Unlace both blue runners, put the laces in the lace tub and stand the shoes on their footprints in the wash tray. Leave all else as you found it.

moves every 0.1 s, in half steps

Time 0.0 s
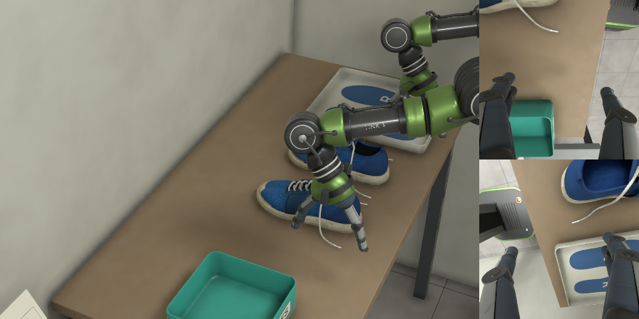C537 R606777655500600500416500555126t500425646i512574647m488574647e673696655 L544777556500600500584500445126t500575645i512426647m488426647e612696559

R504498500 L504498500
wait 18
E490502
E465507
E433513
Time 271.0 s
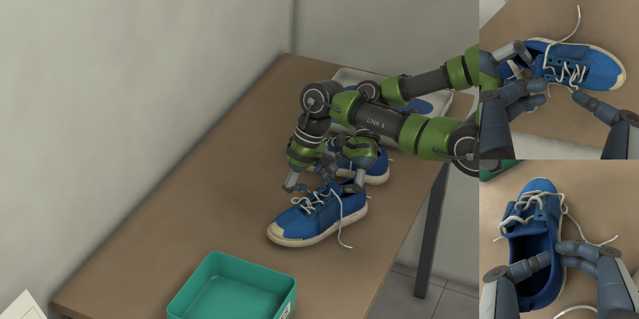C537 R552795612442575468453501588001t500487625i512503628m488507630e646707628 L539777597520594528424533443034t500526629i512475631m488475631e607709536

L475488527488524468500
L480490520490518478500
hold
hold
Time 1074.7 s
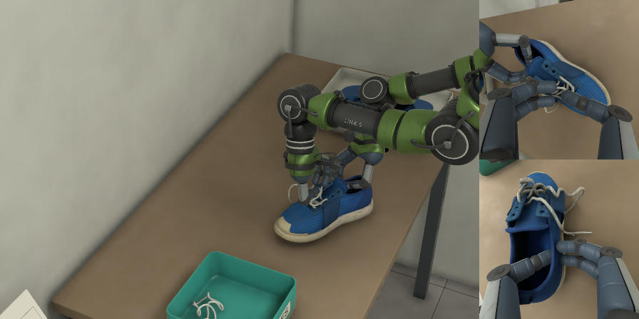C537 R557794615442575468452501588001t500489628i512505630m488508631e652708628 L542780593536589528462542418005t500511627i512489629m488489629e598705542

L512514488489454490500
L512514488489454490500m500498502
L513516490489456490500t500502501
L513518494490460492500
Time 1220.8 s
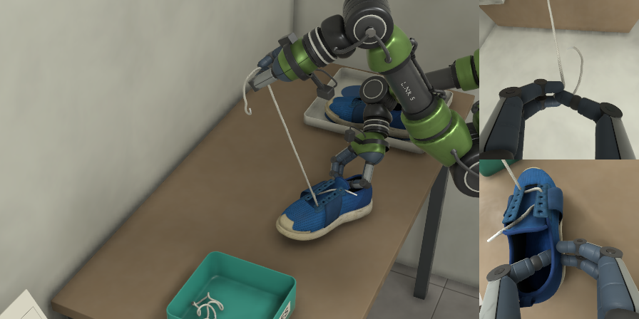C537 R557794615442574467452501588001t500489628i512505629m488508631e652708628 L508676547451558565432522430000t500503627i512497630m488498631e600708523

L488444479481504517500
L488444479481504517500
L488444479481504517500
L488448479481504517500
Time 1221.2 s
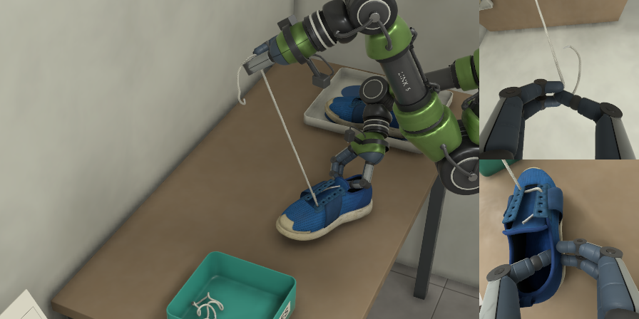C537 R557794615442574467452501588001t500489628i512505629m488508631e652708628 L506669544447560560429509430000t500503627i512497631m488497631e594706523

L489450481483504516500i500513491
L490454483483504516500
L490456483484504514500
L493458484485504511500
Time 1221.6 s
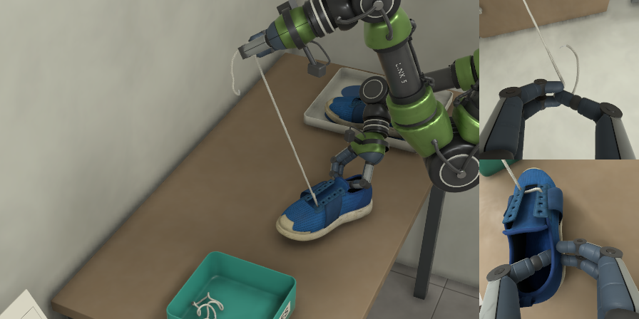C537 R557794615442574467452501588001t500489628i512505629m488508631e652708628 L504663541444560557428498431000t500503627i512497630m488497631e589705522

L493460485486502508500
L494464487487502506500
L494464487489502505500
L493464485489502505500
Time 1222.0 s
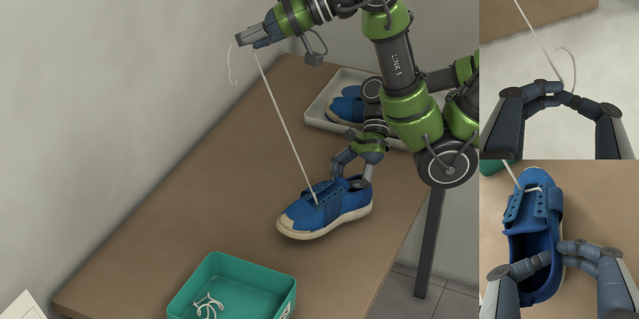C537 R557794615442574467452501588001t500489628i512505629m488508631e652708628 L503657539442562553427490433000t500503627i512497631m488497631e584702522

L493464485489502505500
L493464484487502506500
L493464484487502506500
L493464484487502506500
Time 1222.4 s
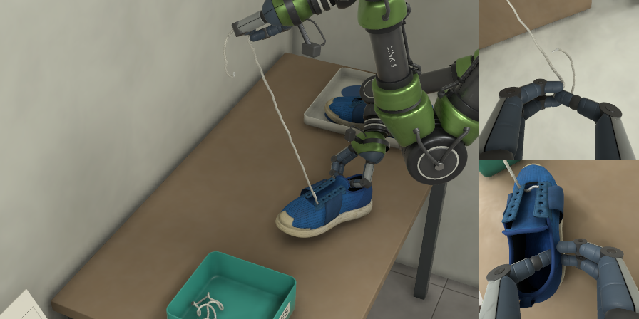C537 R557794615441574467452501588001t500489628i512506629m488508631e652708628 L502653538442564550426485434000t500502627i512497631m488497631e579700522

L494468487489504505500
L495470489489504505500
L496468491489504505500
L496468491486502504500
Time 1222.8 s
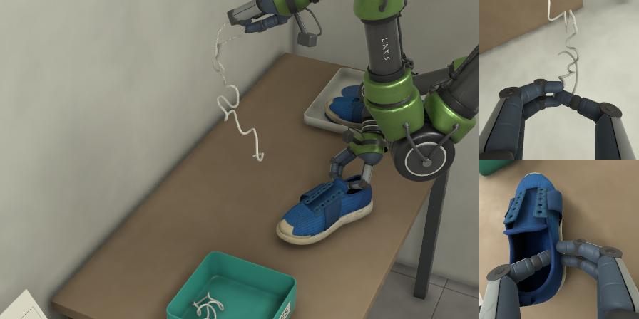C537 R557795615443575468452502588001t500489628i512505630m488508631e651708628 L500648534440565547426478437000t500502627i512497630m488497631e573697521

L495464489486502504500
L492462488487502506500
L491458484487502506500
L490454483487502506500
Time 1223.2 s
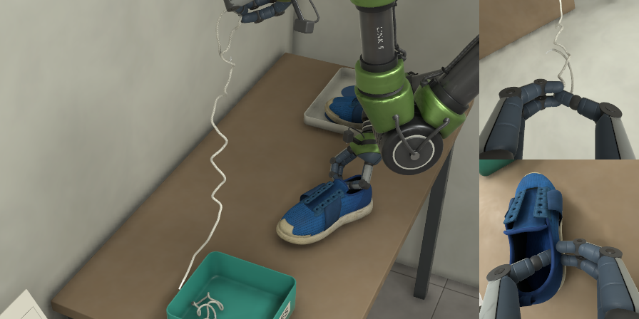C537 R557794615443575468452502588001t500489628i512505630m488508631e651708628 L499643533439567544426472439000t500502627i512497630m488497631e568693520

L489446481487504506500
L489442481487504506500
L488438479485504507500
L486438480485504507500
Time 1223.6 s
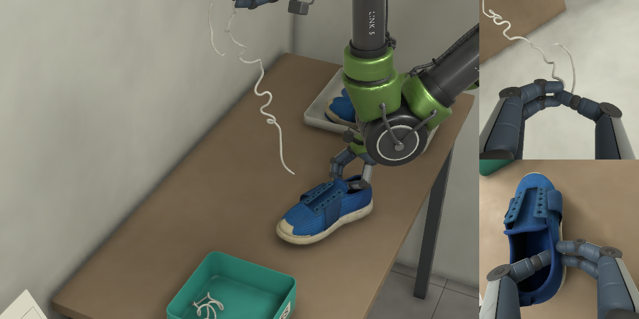C537 R557794615443575468453502588001t500489628i512505630m488508631e651708628 L496633529438568539425465443000t500502627i512497630m488497631e560686518

L488440479485502507500
L489446481487502506500
L491454484489502505500
L495462489491502504500
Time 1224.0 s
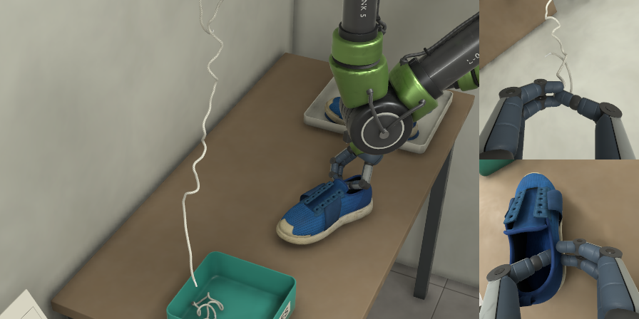C537 R557794615443575468453502588001t500489628i512505630m488508631e651708628 L493625525437569535426459447000t500502627i512497630m488497631e553679516

L498474495
hold
hold
hold
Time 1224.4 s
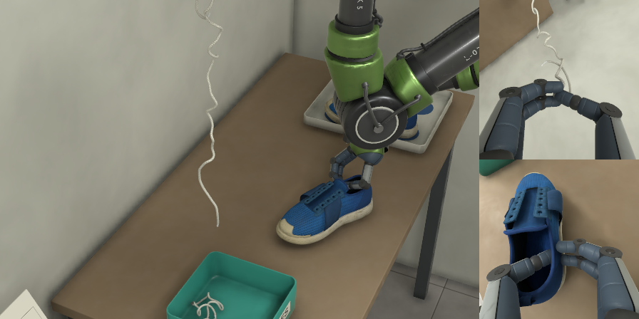C537 R557794615443575468453502588001t500489628i512505630m488508631e651708628 L493622524436569534426457449000t500502627i512497630m488497631e551676515

hold
hold
hold
hold
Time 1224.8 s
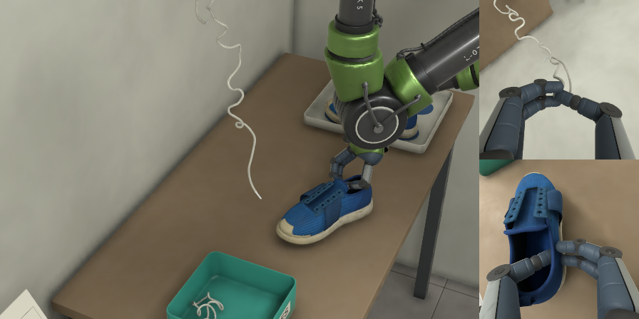C537 R557794615443575468453502588001t500489628i512505630m488508631e651708628 L493622524436569534426457449000t500502627i512497630m488497631e551676515

hold
hold
hold
hold
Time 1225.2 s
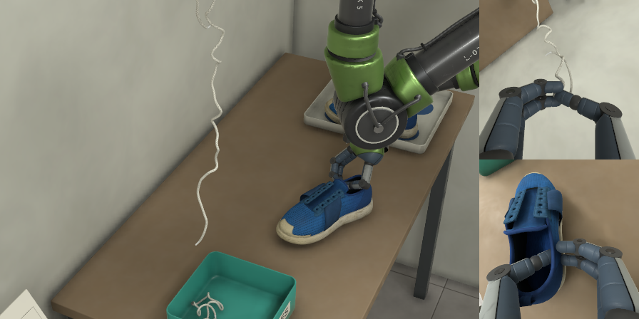C537 R557794615443575468453502588001t500489628i512505630m488508631e651708628 L493622524436569534426457449000t500502627i512497630m488497631e551676515

hold
hold
hold
hold
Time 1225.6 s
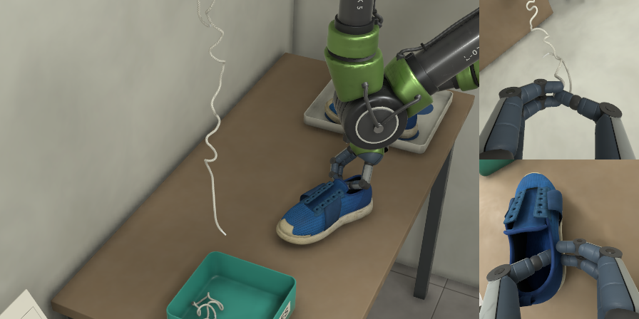C537 R557794615443575468453502588001t500489628i512505630m488508631e651708628 L493622524436569534426457449000t500502627i512497630m488497631e551676515

hold
hold
hold
hold
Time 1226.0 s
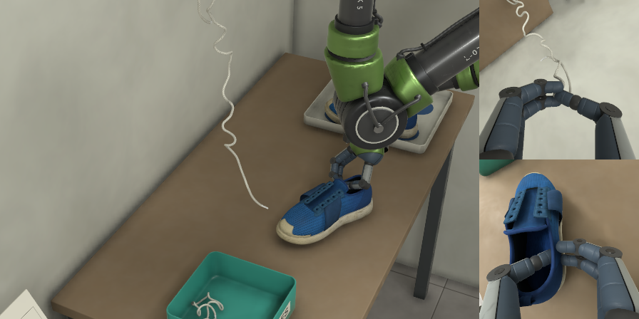C537 R557794615443575468453502588001t500489628i512505630m488508631e651708628 L493622524436569534426457449000t500502627i512497630m488497631e551676515

hold
hold
hold
hold
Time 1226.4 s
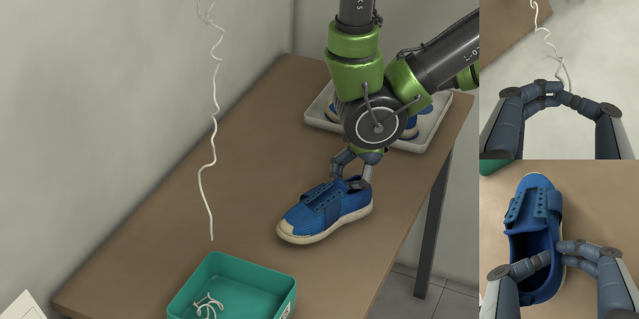C537 R557794615443575468453502588001t500489628i512505630m488508631e651708628 L493622524436569534426457449000t500502627i512497630m488497631e551676515

R510474498502504504500 L500544500502500484500
R511438495503512501500 L497588497506500469500
R514398496502520499500 L496626495507500457500
R515376500501526497500i500490493 L496638491509500452500
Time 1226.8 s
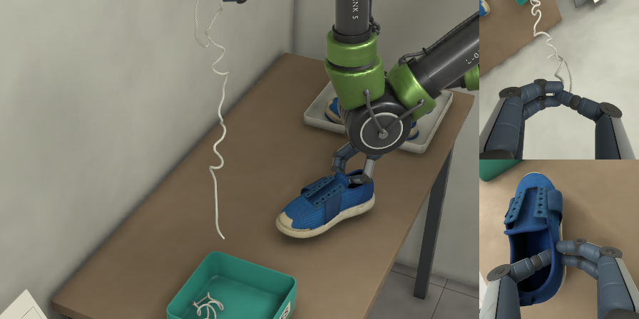C537 R558788615442576472457501590001t500489628i512505630m488508631e659710625 L492633524445576536421468448000t500502627i512497630m488497631e554680515

R526372508499530498500 L496644491508500450500
R533378520500536500500 L494646492508502450500
R543392542498540501500 L493646494508502450500
R551408565498542501500 L492646497508502450500
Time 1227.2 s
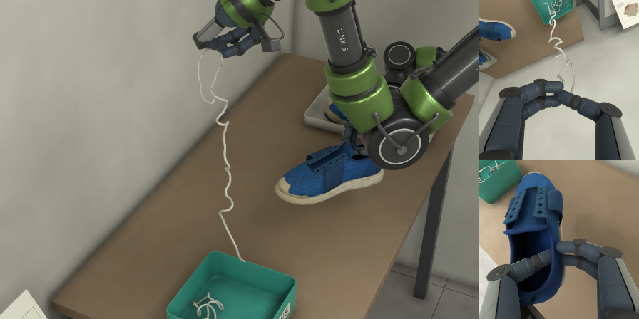C537 R562769617439577483474501597001t500489628i512505630m488508631e674711621 L491656522468586540415493448000t500502627i512497630m488497631e561687514

R561432587498544501500 L492646497508500450500
R568454603499542503500 L493648494506500451500
R574472616499542503500 L495648494505498454500
R576482626501542502500 L498646495503498459500t500487490
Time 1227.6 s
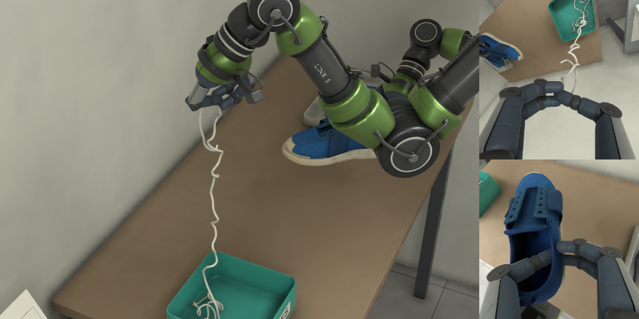C537 R572760633436577497498502600001t500489628i512505630m488508631e685710616 L489680522493590544417519448000t500502627i512497630m488497631e566691515

R576488630500542500500 L501644497500494467500
R575492633500540500500 L503642501496492477500
R573494634500538500500 L506640504492490486500
R572498636501534502500 L510638507489490494500
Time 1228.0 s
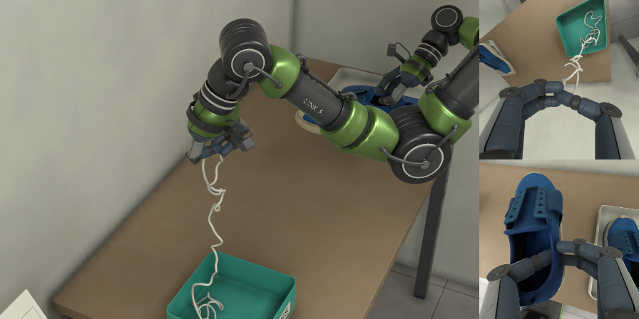C537 R582758651437577509517502599001t500489628i512505630m488508631e688709609 L489700521505590544422531446000t500502627i512497630m488497631e572695516

R571500637501532502500 L512636508487488499500
R570502640501530502500 L514636507486486502500
R569502638502530499500 L513636505486486502500
R567502639502528499500 L511636506484486503500
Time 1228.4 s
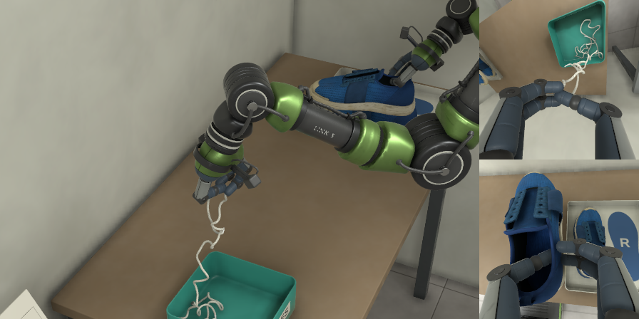C537 R594758676440577521536502593001t500489628i512505630m488508631e682710609 L491725522503593537427527438000t500502627i512497630m488497631e582701519

R568502641502528499500 L511636506484488503500
R564504633500526500500 L512636508484488503500
R549502599500520500500 L512634508486488502500
L511630506487488501500
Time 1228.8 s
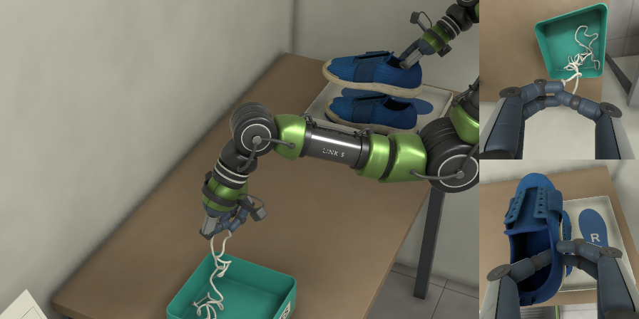C537 R604758697444577530549502587001t500489628i512505630m488508631e676711615 L492748523500596529431521431000t500502627i512497630m488497631e589705522

L511624504
L510620502494494501500
L509616500
L507612501496498502500
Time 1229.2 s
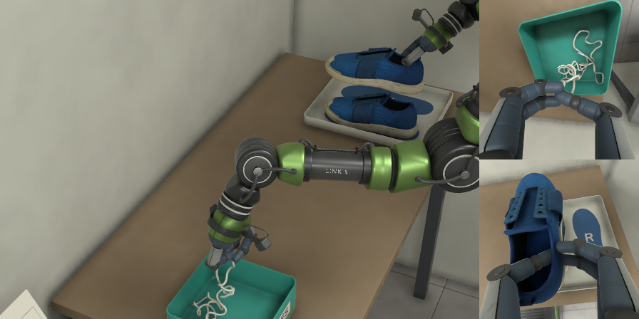C537 R605758699444577531550502586001t500489628i512505630m488508631e676711617 L493765524499597526434519427000t500502627i512497630m488497631e592706523

L505608502
L506606504
L505606502
L507602501
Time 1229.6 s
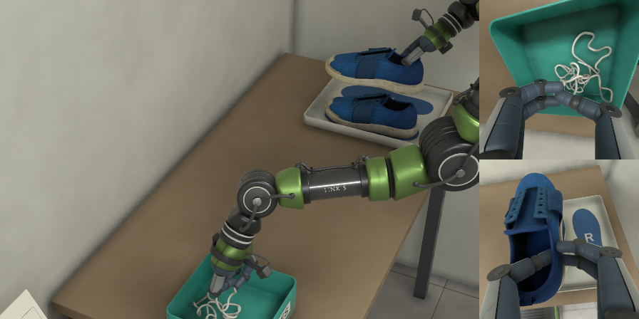C537 R605758699445577531551502586001t500489628i512505630m488508631e676711617 L494785524499597524434518427000t500502627i512497630m488497631e589705523

L506572499
L504540500
hold
hold
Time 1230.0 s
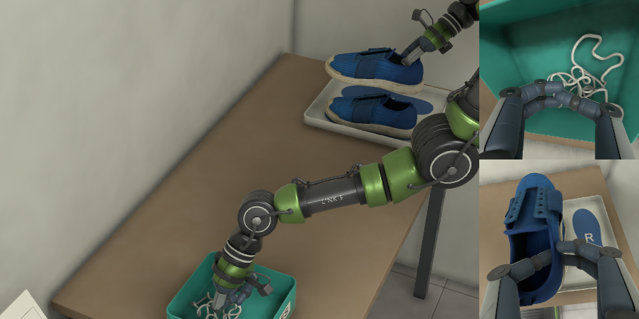C537 R605758699445577531551502586001t500489628i512505630m488508631e676711617 L494794524499597524434518427000t500502627i512497630m488497631e586703523

hold
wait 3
L501498497
L500498496
hold
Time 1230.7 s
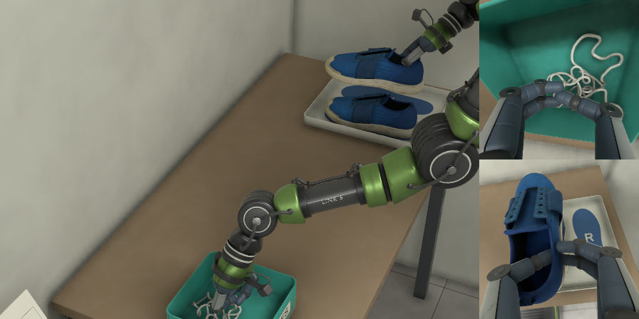C537 R605758699445577531551502586001t500489628i512505630m488508631e676711617 L494794524499597524434517427000t500502627i512497630m488497631e586703523

hold
hold
hold
R522504538 Lt500490494i500509495m500509495
R542508580 Lt500507508i500492508m500493506
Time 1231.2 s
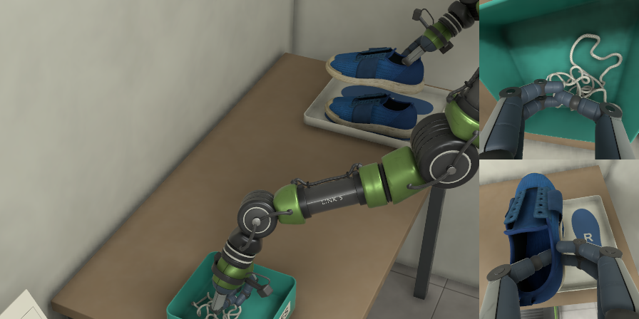C537 R606759702444577531550502586001t500489628i512505630m488508631e675711617 L494795524499597524434517427000t500502628i512497631m488497631e586703523

R558512614 Lt500533517i500474513m500468515
R565516624500498500500 Lt500539517i500466513m500461514
R563522621 Lt500544512i500462509m500460509
R559532612 L503498501t500522504i500475505m500479503
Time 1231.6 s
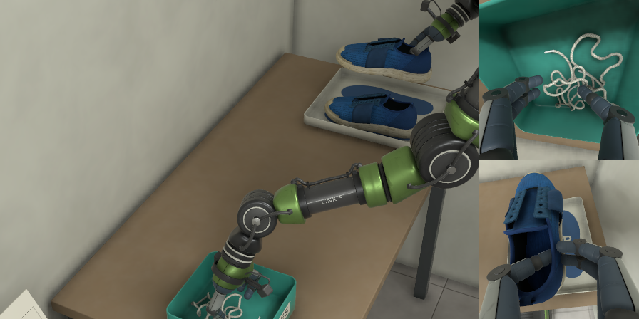C537 R616762721444577530550502587001t500489628i512505630m488508631e672710633 L494794524499597524434517427065t500543645i512463645m488459646e586703523

R548556588 Lt500508501i500488502m500492501
R535580563 Lm500501500
R524600539t500515490m500485490 Lm500502500
R516608526
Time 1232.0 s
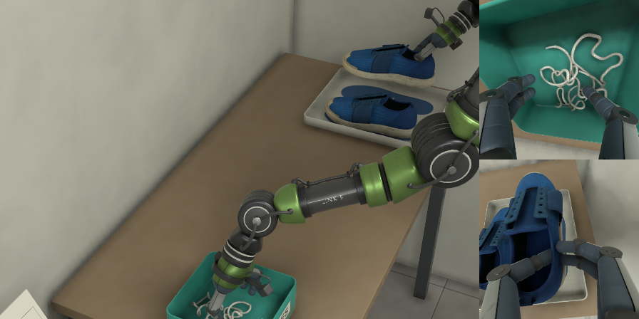C537 R621775732444577530550502587001t500489628i512505630m488508631e671707647 L494794524499597524434517427073t500546646i512456647m488456647e586703523

R510604513
R506592504 L502498499502500499500
R504576498 L502494499505500496500
R503558497 L502488499507500490500
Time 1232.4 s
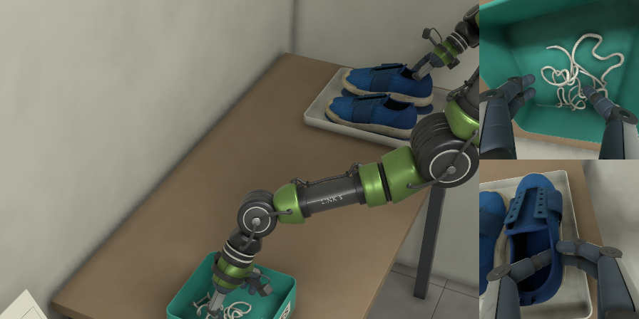C537 R622789733444577531550502587001t500489628i512505630m488508631e670704656 L494794524499597525434518427073t500546646i512456647m488456647e586703523

R503534497 L502484499509502487500
L504484500510502484500
R501504497 L504484500511502486500
L504482500511502486500
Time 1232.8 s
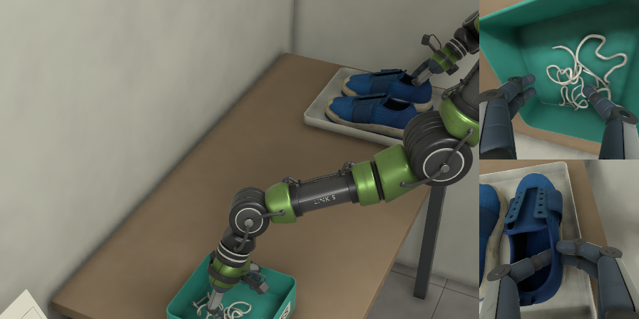C537 R622794733444577531550501587001t500489628i512505630m488508631e670703660 L495792525507595530435528429073t500546646i512456647m488456647e583702522

R502498499500500500500 L504482500510502484500
L503482503510502484500
L503482503510502484500
L505482502510502484500
